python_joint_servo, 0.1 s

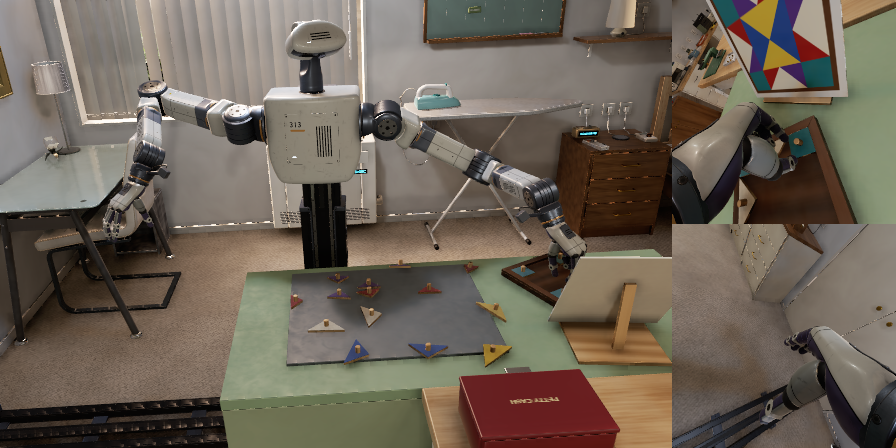R joints 67 119 -84 135 -130 55 -106, 320 -520 1021, 0 0 -100, 77 -64 0, 96, tips 15 -12 123, 21 106 124, 4 106 125, -13 107 122, -28 104 102. L joints -12 60 23 87 43 -66 29, 444 669 922, -3 -1 -100, -77 -64 3, 12, tips 15 -28 125, 15 -66 126, 7 -44 74, -9 -40 66, -22 -39 59. Torso joints 757. Base. Camera 1745 164 1684, -91 -6 -42, -5 100 -4
right.servo_j([1.162, 2.084, -1.471, 2.354, -2.269, 0.961, -1.854])
right.gripper.move(0.096)
right.move_thumb(0.015, -0.012, 0.123)
right.move_index(0.021, 0.106, 0.124)
right.move_middle(0.004, 0.106, 0.125)
right.move_ring(-0.013, 0.107, 0.122)
right.move_little(-0.028, 0.104, 0.102)
left.servo_j([-0.204, 1.045, 0.400, 1.521, 0.756, -1.146, 0.498])
left.gripper.move(0.012)
left.move_thumb(0.015, -0.028, 0.125)
left.move_index(0.015, -0.066, 0.126)
left.move_middle(0.007, -0.044, 0.074)
left.move_ring(-0.009, -0.040, 0.066)
left.move_little(-0.022, -0.039, 0.059)
torso.move(0.757)
base.move(0.000, 0.000, 0.000)

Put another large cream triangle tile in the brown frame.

left.servo_j([-0.192, 1.019, 0.342, 1.671, 0.707, -1.215, 0.588])
left.move_thumb(0.015, -0.027, 0.125)
left.move_middle(0.006, -0.044, 0.074)
left.move_little(-0.021, -0.039, 0.059)
